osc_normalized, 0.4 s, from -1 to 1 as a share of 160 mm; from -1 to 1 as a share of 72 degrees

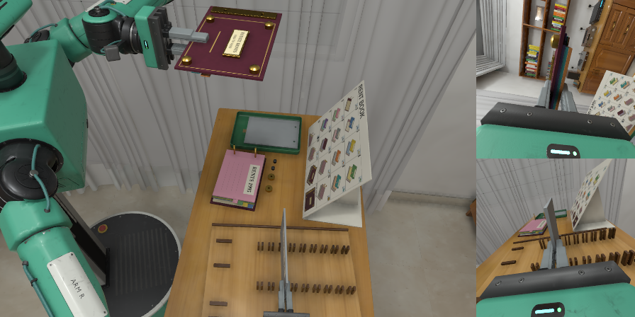R 599 -470 106, 28 96 -8, 96 -28 0, 4. L 494 -147 640, 90 -44 -2, -3 -2 -100, 19. Base. Camera 436 -737 1014, 12 61 -78, 97 -23 -3

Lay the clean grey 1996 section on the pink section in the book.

[-0.022, 0.160, 0.202, 0.032, 0.087, -0.014, 1.00, -0.002, 0.000, 0.001, 0.000, 0.000, 0.000, 1.00, 0.000, 0.000, 0.000]
